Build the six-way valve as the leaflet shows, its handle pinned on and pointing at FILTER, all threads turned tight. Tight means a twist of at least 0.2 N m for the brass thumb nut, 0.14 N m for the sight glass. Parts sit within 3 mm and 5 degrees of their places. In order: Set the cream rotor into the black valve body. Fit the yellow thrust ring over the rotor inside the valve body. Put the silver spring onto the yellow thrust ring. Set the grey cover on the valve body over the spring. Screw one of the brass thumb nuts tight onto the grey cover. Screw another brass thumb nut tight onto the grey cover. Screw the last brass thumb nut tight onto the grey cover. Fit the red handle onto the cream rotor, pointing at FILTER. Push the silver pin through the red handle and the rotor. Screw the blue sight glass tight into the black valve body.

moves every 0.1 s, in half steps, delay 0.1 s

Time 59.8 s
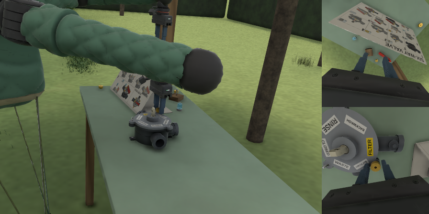C521 R508628567500600501433500574035e524547444 L505567660500600500440500580043e388523709

R497498499499386498500
R497496499499394498500
R497496499500432500500
hold
hold
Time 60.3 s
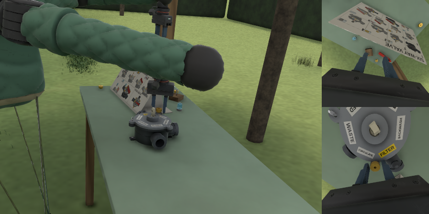C521 R508628567500600501400500502035e525546444 L505567660500600500440500580043e388523709

hold
R496496502500546500482e505502511
R496496502500592500500
R498498501500612500500
R496498502500614500500
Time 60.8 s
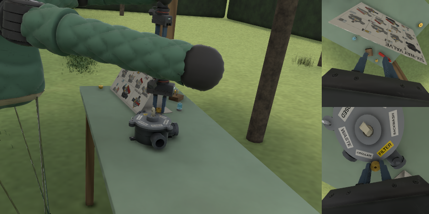C521 R508628567500600501410500543024e524547444 L505567660500600500440500580043e388523709

R496498500501614502500e501512508
R496498500501614502492
R497498499501614502500
R497498499501616502500e500514506
R497498499501616502500
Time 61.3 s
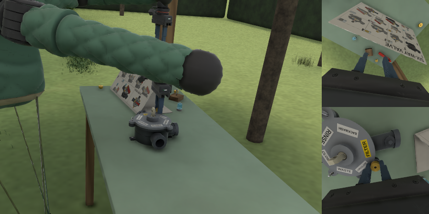C521 R508628567501600501490499599024e524549444 L505567660500600500440500580043e388523709

R497498499502614504500
R497498499502614504500e500514504
R497498499501616502500
R497498499500616500500
R497498499501614502500e500514506
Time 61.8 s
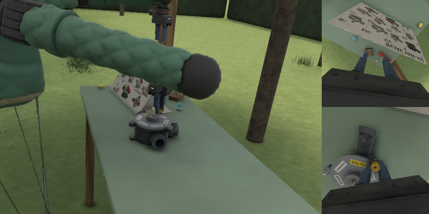C521 R508628567500600501580500560024e523552443 L505567660500600500440500580043e388523709

R497498497501614502500
R497498497501614502500
R495498498501616502500e500514504
R495498498499616503500
R495498498499614503500
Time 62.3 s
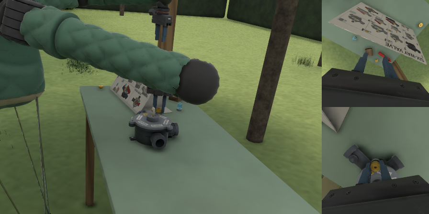C521 R508628567500600502592500462024e523555442 L505567660500600500440500580043e388523709

R495498498499612503500e501514508
R495498498501612502500
R495498498502612504500
R495498498502614504500e499516503
R495498498502612504500
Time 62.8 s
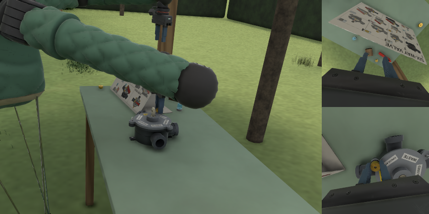C521 R508628567501600501515501401024e522558442 L505567660500600500440500580043e388523709

R494498500501614502500
R494498500501614502500e500516506
R494498500502616504500
R494498500501598502511
R496498500501522502500
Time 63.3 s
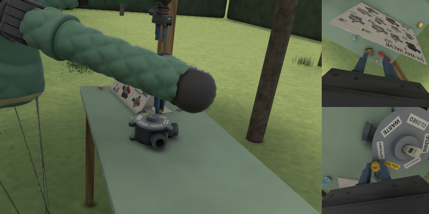C521 R508628567501600501423501436024e521561442 L505567660500600500440500580043e388523709

R496498500501438502500e505492507
R497496499500394500500
R496496502501386497500
R496496502502388499500
R498496501500386500500e506490510
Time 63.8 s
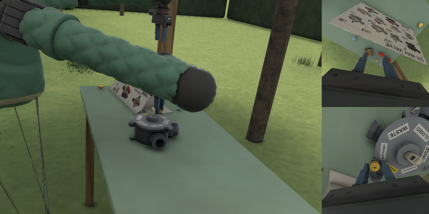C521 R508628567500600501475501403035e522559441 L505567660500600500440500580043e388523709

R498496501499386498500
R496498502499386498500
R496498500499386498500e506492510
R497496499501388497500
R498496501502386499500
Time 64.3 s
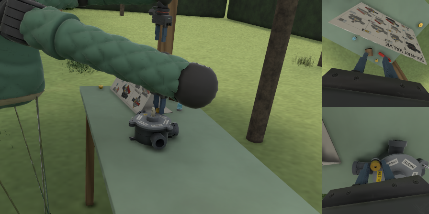C521 R508628567500600501570501429035e523555442 L505567660500600500440500580043e388523709

R497498499500386500500e506492509
R498496501499388498500
R496496502499386498500
R496496502499386498500e507490512
R497496499501384497500
